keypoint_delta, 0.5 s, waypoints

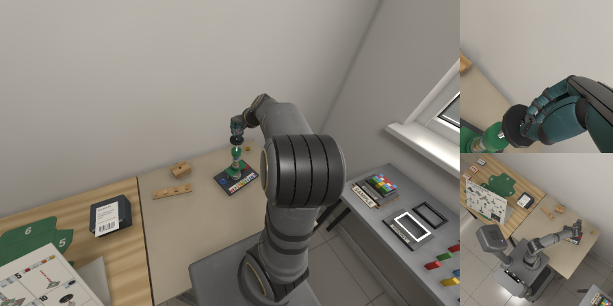R 28 485 529, -3 100 2, -48 -3 88, 11, tips 13 28 105, 18 53 105, 3 51 105. Base. Camera 750, 0 74 67, 100 0 0

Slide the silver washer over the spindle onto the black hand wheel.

R500505499494500510505501491t499506498i500497499m500497499 B500500500
